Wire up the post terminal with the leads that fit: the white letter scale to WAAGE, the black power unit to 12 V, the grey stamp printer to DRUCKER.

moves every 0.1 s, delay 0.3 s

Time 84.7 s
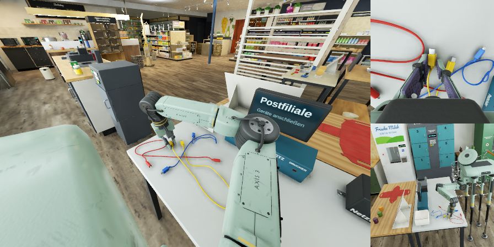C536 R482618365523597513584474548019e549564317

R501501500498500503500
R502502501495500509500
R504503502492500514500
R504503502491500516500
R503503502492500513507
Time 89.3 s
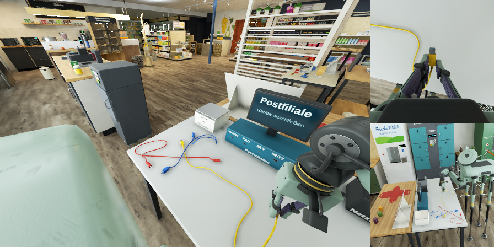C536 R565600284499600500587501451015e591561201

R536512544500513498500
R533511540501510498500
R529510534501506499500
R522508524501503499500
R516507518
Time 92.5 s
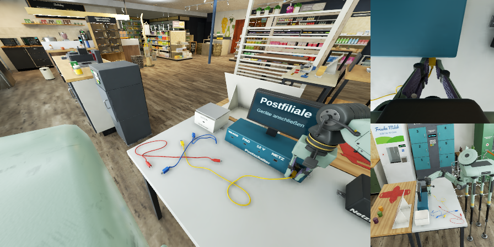C536 R599609316500600501569500428015e598560226

R508500507
R510500509
R501501501501500499500
hold
hold
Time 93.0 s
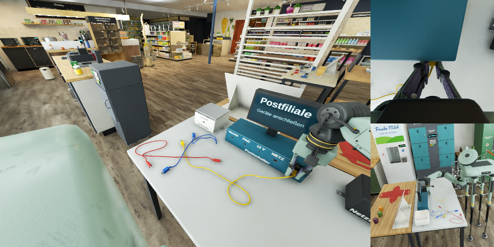C536 R601609318499600499569500428015e599560229

hold
hold
hold
R500500500502501499500
hold
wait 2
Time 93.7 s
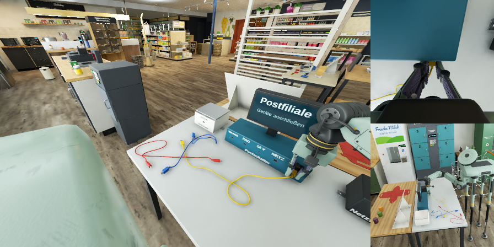C536 R600609317500600500569500428015e598560228

R499500499
hold
hold
hold
hold
R499499499499500500513
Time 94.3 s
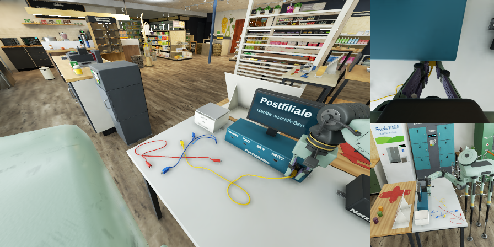C536 R600609317501600502569501428015e598560226

hold
hold
hold
hold
hold
hold
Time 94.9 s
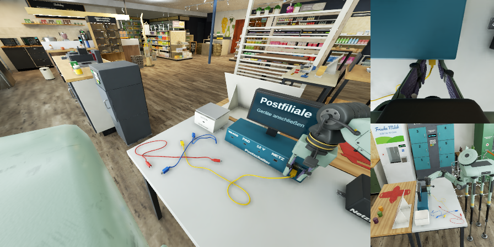C536 R600609317501600501569500428028e598560227

hold
R499496499
R499491499
R499483500
R500476500
R499470498
R496467496500500501500
R490469491500498501500
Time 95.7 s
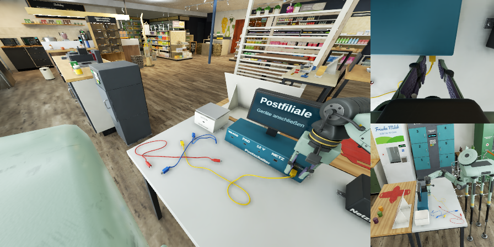C536 R599604317501600501569500428028e598558227

R482474488501495502500
R472484489501492502500
R464492496501490503503
R459500511502489503500
R457505526502488504500e504502524
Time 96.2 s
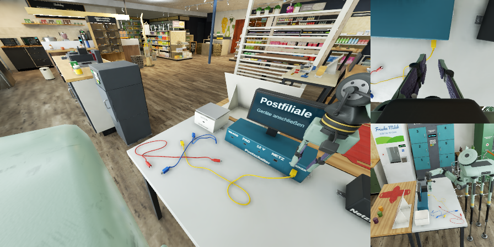C536 R594589313499600502572502431028e595552225

R455508537502487504500e504501537
R456509542502487504500e502501545
R455510546502488504500e501503550
R456510546502488504500e498505552
R457510545503488504503e495506551
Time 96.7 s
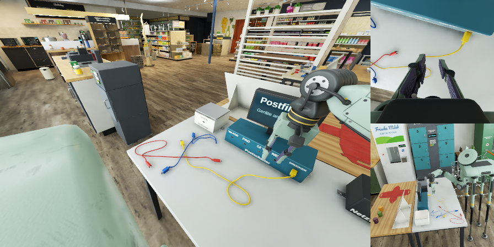C536 R572590323493600505585508448031e596552233

R457510545503487504500e492508552
R456510546502487504500e488508554
R455510546502488505500e484509554
R456510546502488504500
R457509545502488504500
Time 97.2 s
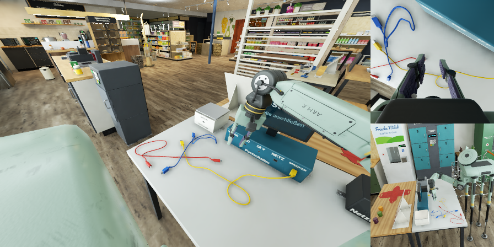C536 R550595347485599505594516468034e594554260

R458510545501488504500
R460512543501489504500
R465514536502491503500
R471516528502494502500
R481516520501497501500
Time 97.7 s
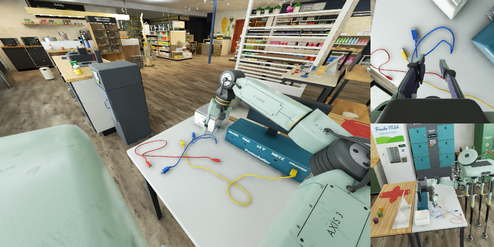C536 R527600370477597501597523489034e583559288

R487516513
R493512507
R496508504501500500500
R498504502
hold
